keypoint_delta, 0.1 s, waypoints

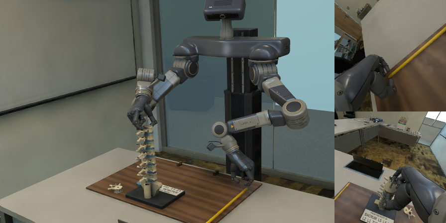R -102 486 1515, 30 90 -30, -62 -5 -78, 24, tips 17 20 107, 17 73 108, 6 45 62, -10 42 56, -22 42 51. L 258 747 1541, 0 100 -1, -71 0 70, 11, tips 17 -29 106, 18 -66 108, 6 -43 74, -10 -40 66, -22 -39 60. Base. Camera 780, -2 27 96, 100 6 0

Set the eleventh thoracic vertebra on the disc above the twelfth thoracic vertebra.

R500500500503500503498499496t500498500i500502500m500500500r501499501l501499501 L501500500503500497497500503t500500500i499500499m500500499r500500500l500500499 B500500500
